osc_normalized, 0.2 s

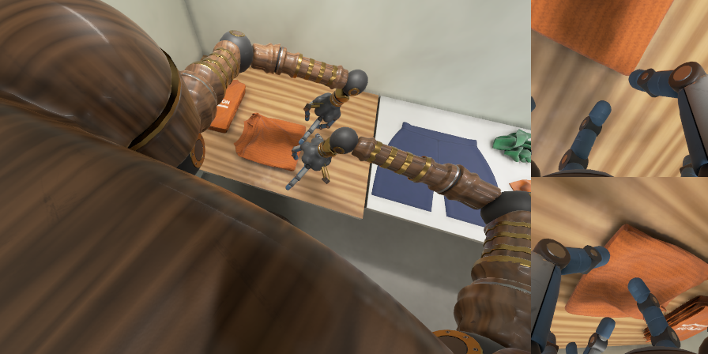R 452 110 910, -1 32 -95, -12 94 32, 38, tips 0 -29 179, 146 0 157, 0 29 179, -146 0 157. L 664 187 912, -6 30 -95, -11 95 31, 37, tips 0 28 179, 145 0 158, 0 -29 179, -146 0 158. Base. Head 38 70. Camera 81 34 1656, 26 20 -94, 61 -79 0

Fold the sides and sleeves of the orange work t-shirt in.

[0.001, 0.000, -0.008, 0.005, 0.005, 0.000, 0.61, 0.000, 0.000, 0.000, 0.000, 0.000, 0.000, 0.000, 0.000, 0.000, 0.000, 0.000, 0.000, 0.000, 0.001, -0.009, 0.000, 0.000, 0.000, 0.62, 0.000, 0.000, 0.000, 0.000, 0.000, 0.000, 0.000, 0.000, 0.000, 0.000, 0.000, 0.000, 0.000, 0.000, 0.000, 0.000, 0.000]
